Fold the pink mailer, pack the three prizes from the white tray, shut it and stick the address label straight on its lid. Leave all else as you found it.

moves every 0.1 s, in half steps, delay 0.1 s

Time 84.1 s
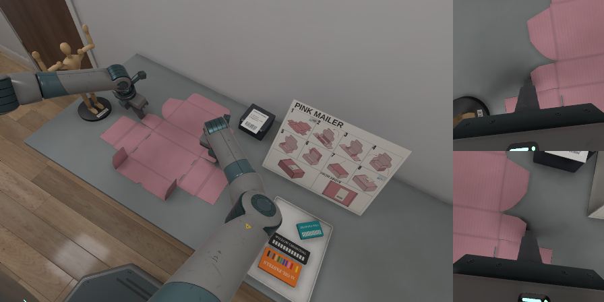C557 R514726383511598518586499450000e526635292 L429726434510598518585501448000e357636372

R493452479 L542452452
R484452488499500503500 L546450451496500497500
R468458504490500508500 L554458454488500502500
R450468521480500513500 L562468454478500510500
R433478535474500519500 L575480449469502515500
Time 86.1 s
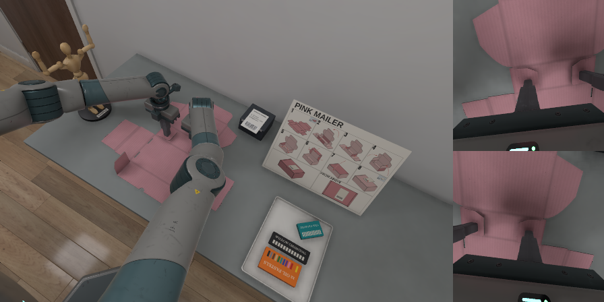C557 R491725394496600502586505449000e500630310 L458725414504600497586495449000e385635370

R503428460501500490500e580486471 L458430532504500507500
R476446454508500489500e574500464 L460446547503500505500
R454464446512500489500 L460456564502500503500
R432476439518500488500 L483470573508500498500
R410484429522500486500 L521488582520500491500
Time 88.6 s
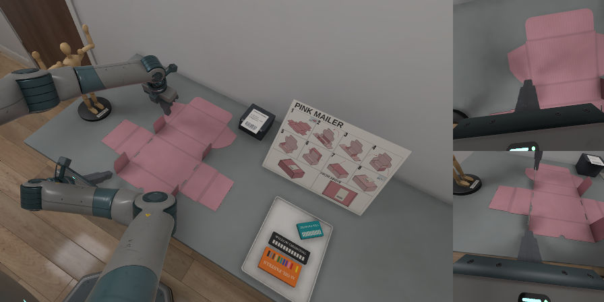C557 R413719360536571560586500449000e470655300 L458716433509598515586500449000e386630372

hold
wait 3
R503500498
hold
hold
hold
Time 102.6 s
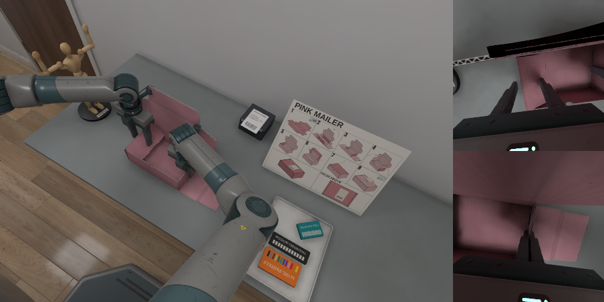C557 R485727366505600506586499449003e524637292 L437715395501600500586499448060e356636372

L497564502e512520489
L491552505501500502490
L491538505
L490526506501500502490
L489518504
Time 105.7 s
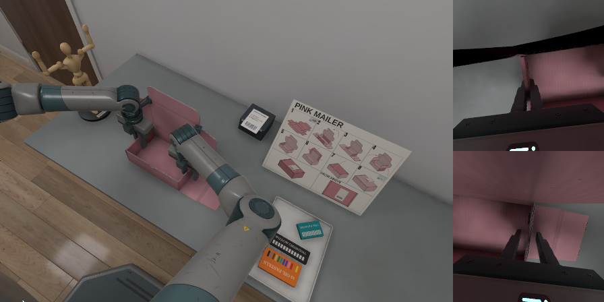C557 R486724366504600507585500448045e526636290 L435726397500600500586500449008e357640370

R492368498530500483500e547450494
R478362501536500478500
R442394503543500474500
R404434508550500470497
R373468511553500468500
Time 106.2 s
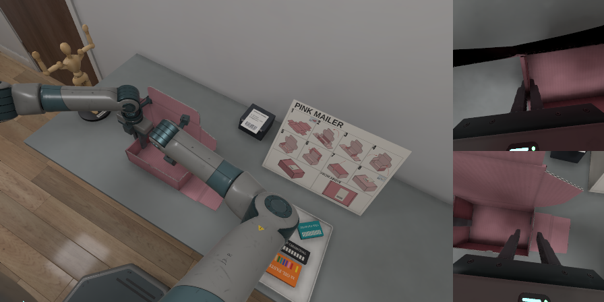C557 R479703366519593531585500448042e530630291 L436726397500600500586500449008e357640370

R357484515553500468485e387548556
R352488523552500471500e367548560
R352490534549500473484e352542559
R356494550542500477500e343536555
R363498562537500480489e338528551
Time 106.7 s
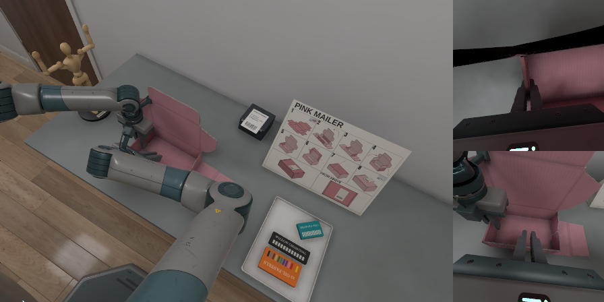C557 R454701371535575557585500448011e512638300 L436726397500600500586500449008e357640370

R376500569530498481500e347520542
R389506568526498485500e360514532
R419516556517498490500
R450530542510500494500
R480536525 L501508497
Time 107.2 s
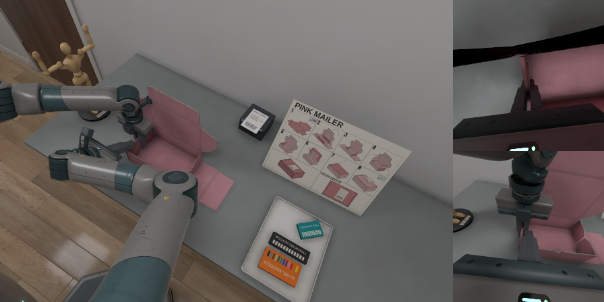C557 R431703384542558569585500448000e479643308 L436726397500600500586500449008e357640370

R493536513 L501512497
R499532503 L501516497
R500528500501498502500 L501520497
R502532499 L501522497
R502538499 L501524497
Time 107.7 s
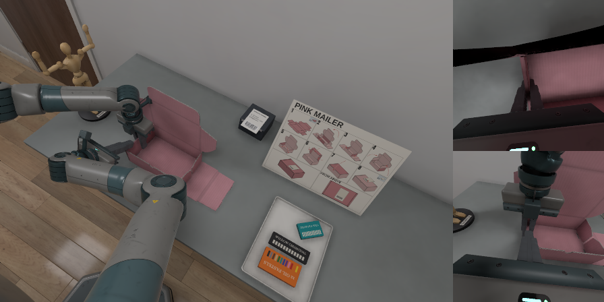C557 R430706386543556571585501448000e476645307 L436726397500600500586500449008e357640370

R502540499 L501526497
R501542497
hold
L501526497500502500508
L501526497
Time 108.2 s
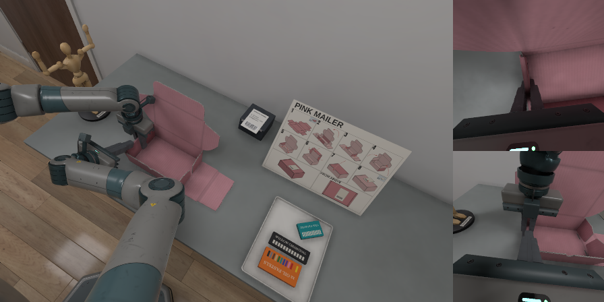C557 R430707386544553572585501448000e475646306 L436726397501600500586500449009e358640369

hold
hold
hold
hold
hold
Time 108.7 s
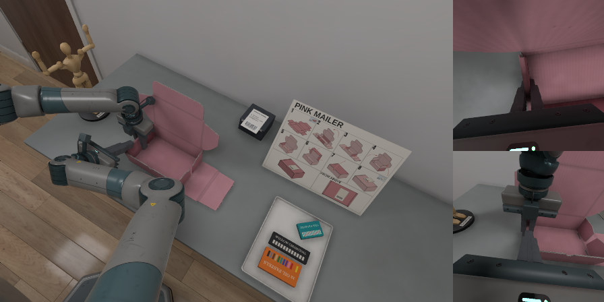C557 R430707386544553572585501448000e475646306 L436727397501600500586499448009e357641369

R501538497
R501540497
hold
hold
hold
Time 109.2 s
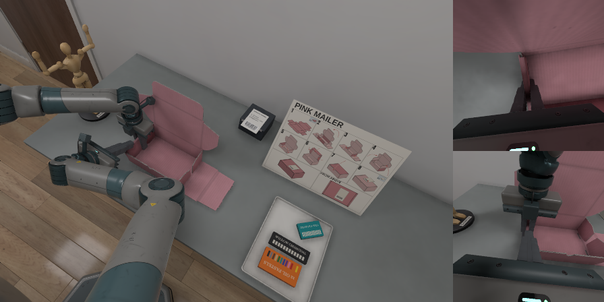C557 R430707386544553572585501448000e475646306 L436727397501600500586499448009e357641369

hold
hold
hold
R500516496e509492504 L500514496501500506490
R504492491 L500516496504500507500
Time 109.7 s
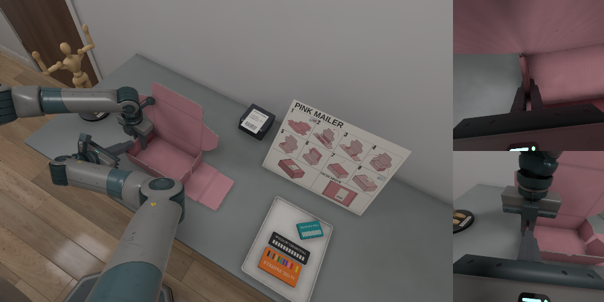C557 R430707386544554572585501448000e475646306 L436728397501600500586499448009e357641369

R526470476484498509500 L500518496
R552450457479498512500
R589446437475500516500e635464491 L500518496
R618462423470500519500e656466475
R635478418466500521500e666468458
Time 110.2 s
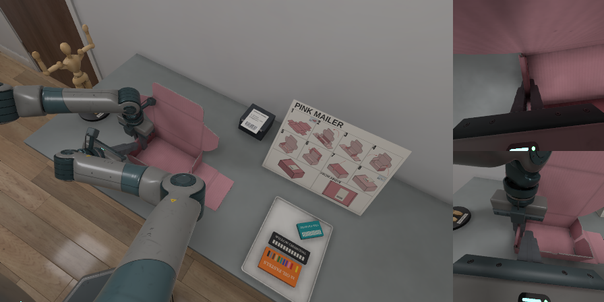C557 R438701380539564566586501448000e487642307 L436728397500600501586501448009e358641369

R641486417463500520500e666470444
R644492418463500520500e662466433
R645496419463500520500e654464423
R649504426462500521500e646460417
R650512433463502523500e636458411
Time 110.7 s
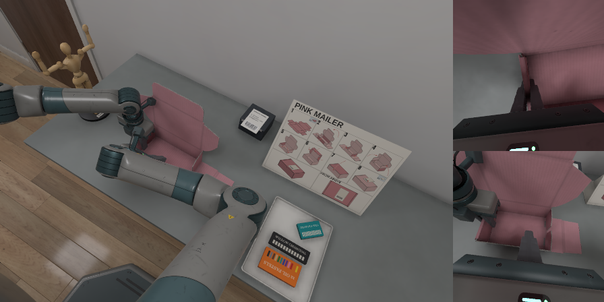C557 R465699364529583549586500449000e519636296 L436728397500600501586501448009e358641369

R652520441461502524500e624456410
R652526445461502524500e609456412
R653528449461500524500e593460416
R651530450461500524500e578462422
R646538451463496523500e562470431
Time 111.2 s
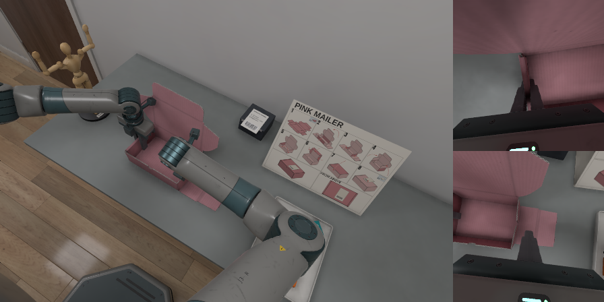C557 R495704353515596524586500448000e543628279 L436728397500600501586501448009e358641369

R640550452466494521500e548480442
R622568455470488517500
R600580463477482513500
R577578469483482510500
R556568478490484506500
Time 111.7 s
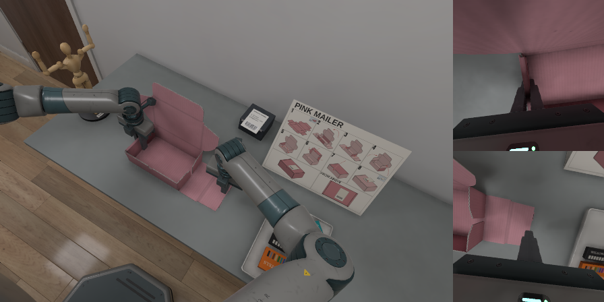C557 R519716344502600504589500454000e552625268 L436728397499600501586501448009e357641369

R535546485493488504500
R518526492
R509512495
R503504498
hold
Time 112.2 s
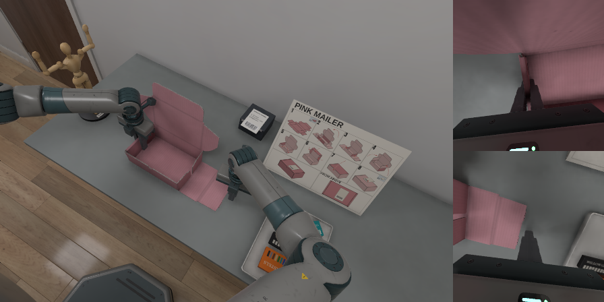C557 R525723342499600500592501460000e551628266 L436728397499600501586501448009e358641369

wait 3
R498500501
R499500503
hold
hold
R498500501
hold
hold
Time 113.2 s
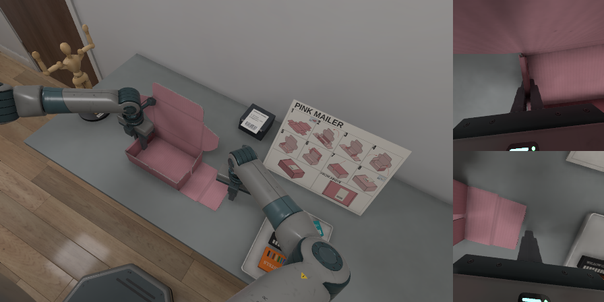C557 R525723342499600500592501460000e551628266 L436728397499600501586501449009e358641369

hold
R498516501
R495532503
R493538504
R490534506
R484520509
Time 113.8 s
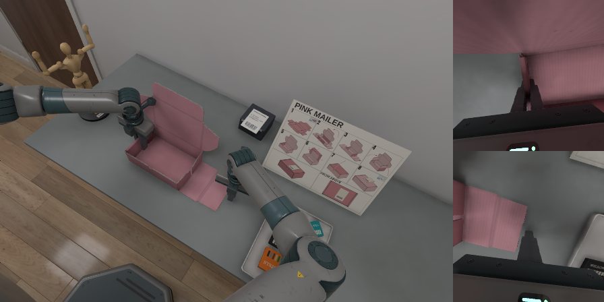C557 R524727343499600500592501460000e550630267 L436728397500600501586501449009e358641369

R477510513
R477502513
R481500511502500499500
R490498506511500496500e506498494
R491496505523500492500
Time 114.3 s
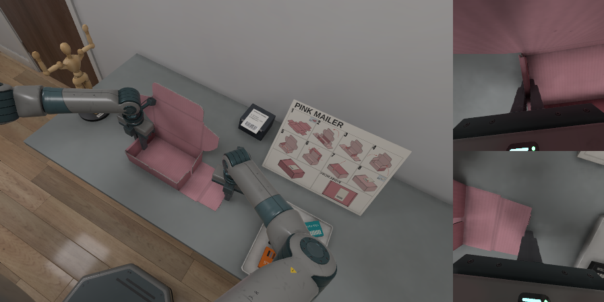C557 R522729344500600500592500460000e547631269 L436728397499600501586501449009e358641369

R491494505531498490500
R490492506533500489500
R487488505525514491500
R484484504516526496500
R484478504507526501500
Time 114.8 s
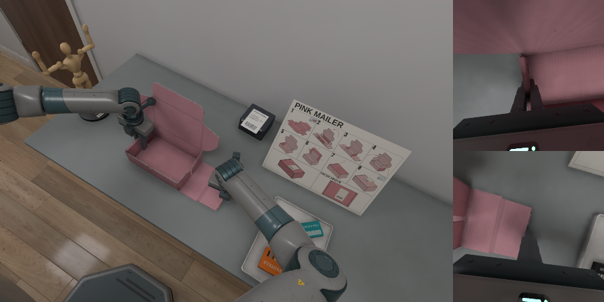C557 R522728344509598516591499458000e551632263 L436728397500600501586501449009e357641369

R482472505
R478464510
R473458513
R464454518497500506500
R456454524491500509500e490478540
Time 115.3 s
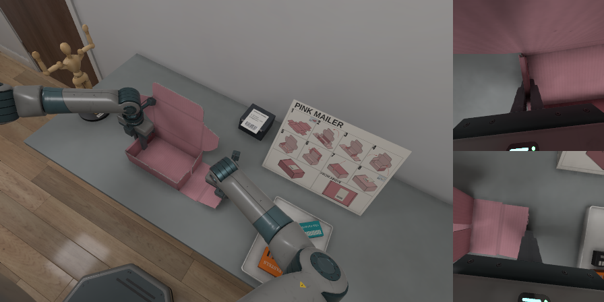C557 R520722345512598517585499448000e551631263 L436728397500600501586501448009e357641369

R448460529488500511500e481480552
R441468533486498512500e473484558
R435478536487498514500
R434484537485500515500
R438472537484500513500
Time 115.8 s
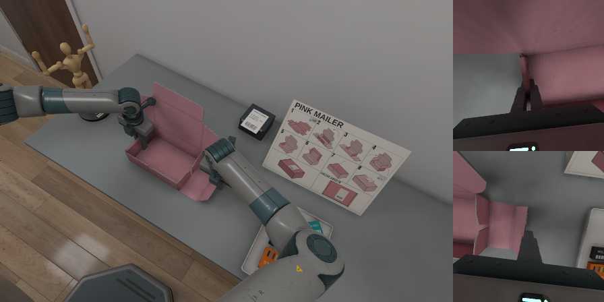C557 R513715349507599509586499448000e548627272 L436728397500600501586501448009e358641369

R440452536485500510500
R436442538
R431444541
R426454544
R424466544498500501512e450486562
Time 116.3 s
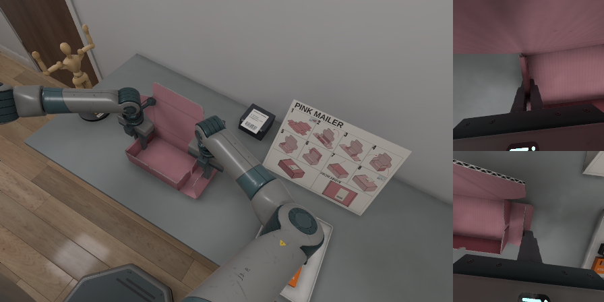C557 R500707357500600500586500448000e541625283 L436728397500600501586501448009e358641369

R427480545
R433492540500500500540
R450506530500500500533
R468518520502500499530
R483528510
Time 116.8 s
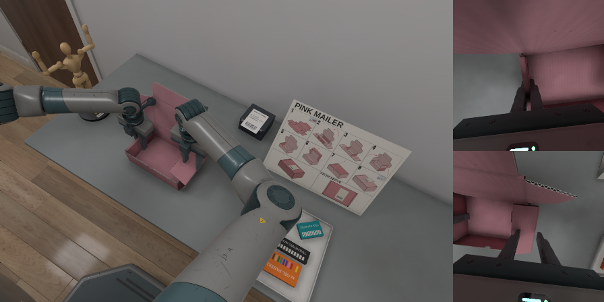C557 R486703365500600500586500448060e530624295 L436728397500600501586501448009e358641369

R490536506501500502503
R493542504
R495548503500500500494
R497552502
R498556501500500500493
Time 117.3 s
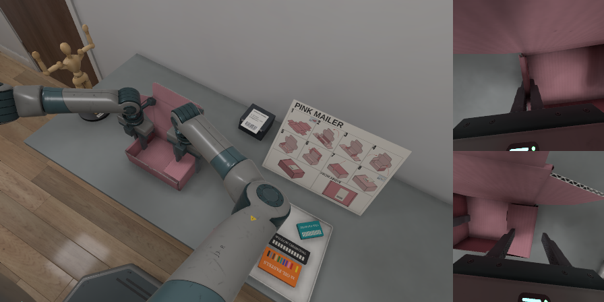C557 R484710367499600500585500448067e527628295 L436728397500600501586501448009e358641369

R500560500
R503560498500500500490
R506556494e485522497
R508550493500500500490
R510538492
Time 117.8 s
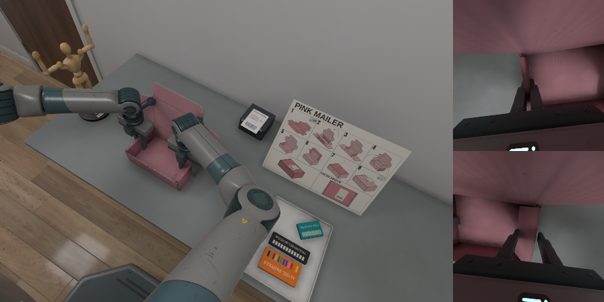C557 R484721367500600500585500448050e524633294 L436728397500600501586501448009e358641369

R511528491500500500490
R511518491
R512510493499500498487
R509504495 L496518497500500504500
R505498497499500498490 L496516497
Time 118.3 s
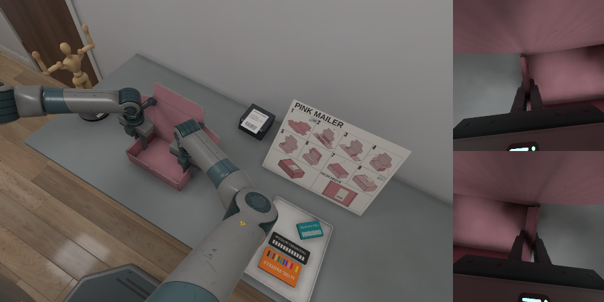C557 R485726366499600500586501448019e523635293 L436728397500600501585501448009e358641369

R505496497499500498490 L496512497499500503500
R500494500500500500494 L496508497498500501500
R500494500500500500494 L497504495
L497502495497500499500
hold
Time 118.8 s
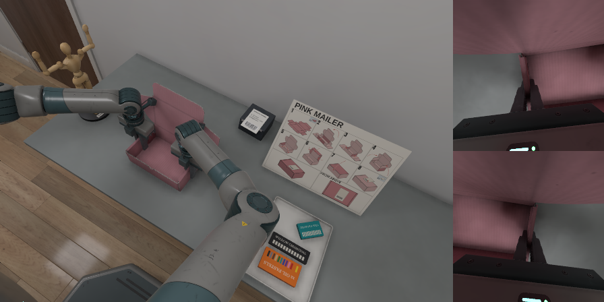C557 R486726365500600500585500448008e524635293 L436728397500600501586501448009e358641369

hold
hold
hold
R497498499
R497502499
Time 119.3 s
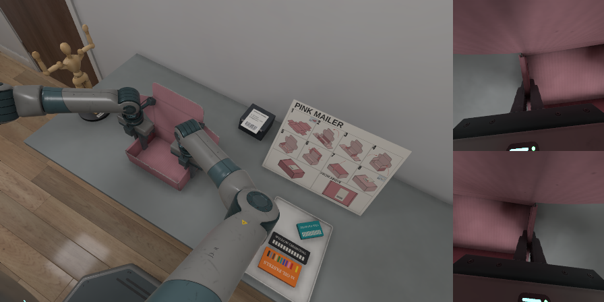C557 R486726366501600499586499448008e524635293 L436728397501600501586500449009e357641369

hold
R497502499
hold
hold
L500492496498500501537
L500476496500500500500
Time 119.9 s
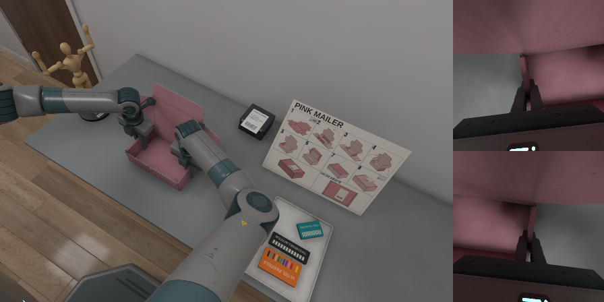C557 R486726366500600500586500448008e524635293 L436728397500600501586500449009e357641369

L500434496509502495500
L499392498519500489500
L502366492529500482500e433456519
L512364480537500477500
L529396449546500472500
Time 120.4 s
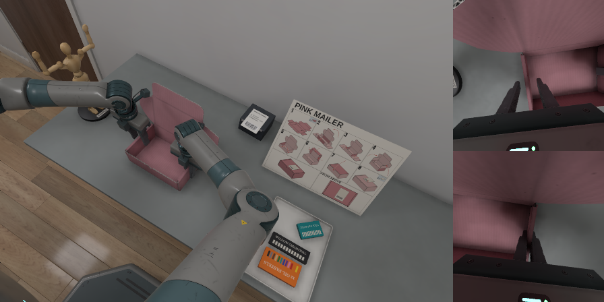C557 R486726366500600500586500448008e524635293 L436709396508599514586500448046e347635372

L551434419553500468496
L570468390557500466500
L582484379559500463483
L592490378557502463500e556598439
L601492382552502466485e578600434
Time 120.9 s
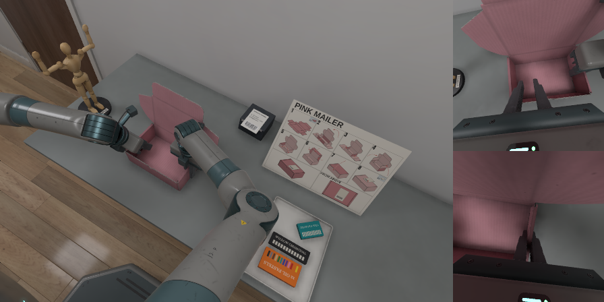C557 R486726366500600500585500448008e524635293 L448702378528583548586501448027e347646365

L615492390545500470500e603590434
L624496402538500474488e618580432
L624500415531500478500e620566436
L615504431525500484500e611552441
L590518452518500488500e584538453
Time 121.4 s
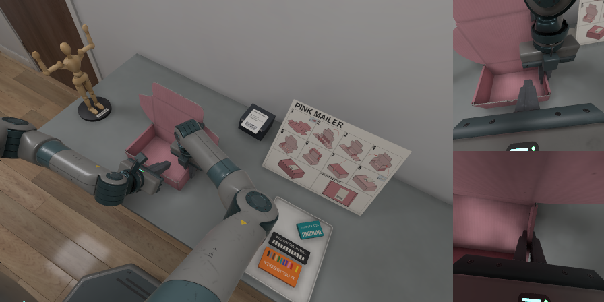C557 R486726366500600500585500448008e523635294 L471702360540562567586500449000e368661352

L563530474
R499504498 L535536490507502496500
R499508498 L516534496
R499512498 L505530497
R499516498 L501530497
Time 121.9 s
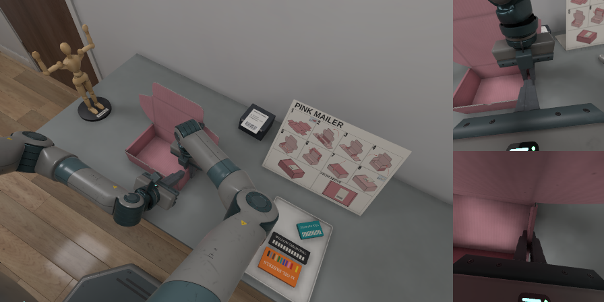C557 R486726366500600500586500448008e523635294 L480706357543556571586500448000e375665347

R501518497 L497536499
R501520497 L496540500
R501522497 L495542503
hold
R501524497 L493544504
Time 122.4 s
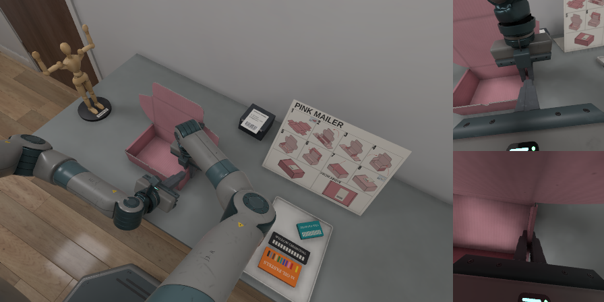C557 R486726366500600500585500448008e523635294 L480707356544554572585499448000e375666346

R501524497500500500508
L493544504
R501520497500500500508
hold
R501514497
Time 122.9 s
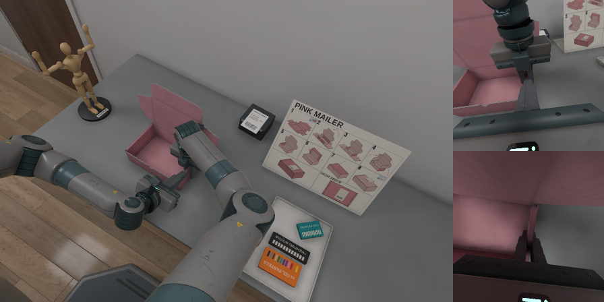C557 R486728366500600500586500448010e522636294 L481707357545553572585499448000e375666346

hold
hold
R501506497501500502490 L488520500e499494507
R501502497 L482496501489498509510e497486515
R501500497 L457466510482498512507e478472535
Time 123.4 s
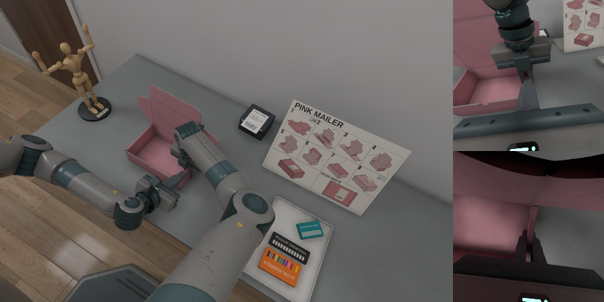C557 R486728366500600500585500448009e522636294 L481707356544554571585499448000e375666346

R501498497500500500536 L426440523476498515513e451458552
R503488496 L394428543470498519500e420440570
R501470497 L370438554464500522504e393428575
R499426498 L357450568459500525500e378414577
R501384497501498502503 L355458576457500526500e373404573
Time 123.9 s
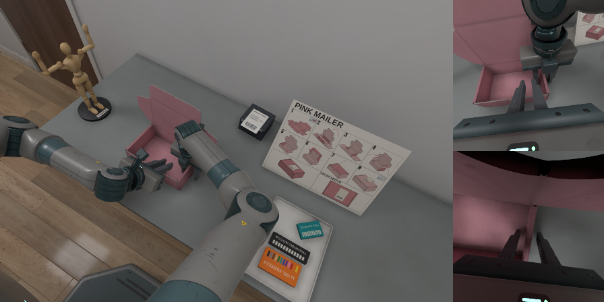C557 R486726366500600500585500448045e524635293 L464698363537570561586500448017e365659355

R512362484501492502500 L359456583456500527500e375396567
R529362466498482501509 L363454587456500527500e382390559
R562398434498466501500 L365448591456500527500
R587438406498450501509e598452425 L369444593456500527497
R606474386498438501500e604466399 L372442594454500528500
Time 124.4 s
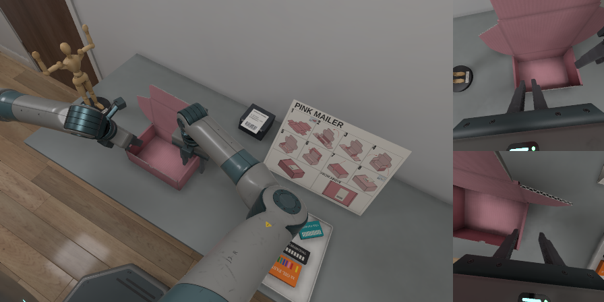C557 R491702361500600501591500458066e535624290 L437690380522590537586500448016e341639368

R615492377498432501508e602468386 L375442592456500527496
R618498375498430501500e595468379 L382444588456500524500
R617500373497430499509 L391448579460500522490
R617500373497430499500 L409456567467500518500
R615500374499430498508 L428464551474500515500
